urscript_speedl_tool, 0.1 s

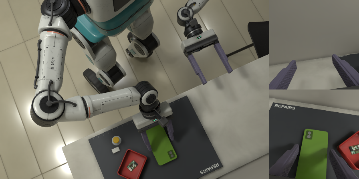R 94 1169 105, 23 83 -51, -91 0 -41, 79. L 301 1106 341, 41 1 -91, -91 0 -41, 94. Camera 1218, 0 97 25, 100 0 0

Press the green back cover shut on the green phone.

speedl(in_tool([-0.001, 0.000, -0.004, 0.00, 0.00, 0.00]), a=5) # right
rq_move(178) # right
speedl(in_tool([0.000, 0.000, 0.000, 0.00, 0.00, 0.00]), a=5) # left
rq_move(69) # left
